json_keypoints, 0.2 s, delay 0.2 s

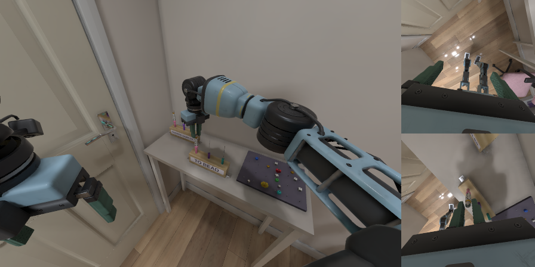R 665 -125 978, 0 0 -100, 35 -94 0, 18. L 329 160 1097, 0 0 -100, 0 -100 0, 110. Base. Camera 193 -22 1338, 78 -20 -60, -25 -97 0
{"right": {"points": [665.0, -125.1, 1097.8, 658.6, -106.9, 977.9, 672.1, -142.5, 977.8]}, "left": {"points": [329.1, 159.7, 1217.2, 329.2, 94.7, 1097.2, 329.1, 224.7, 1097.1]}, "base": [0.0, 0.0, 0.000]}

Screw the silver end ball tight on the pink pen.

{"right": {"points": [665.1, -124.9, 1098.0, 660.2, -110.9, 978.1, 670.6, -138.2, 978.0]}}
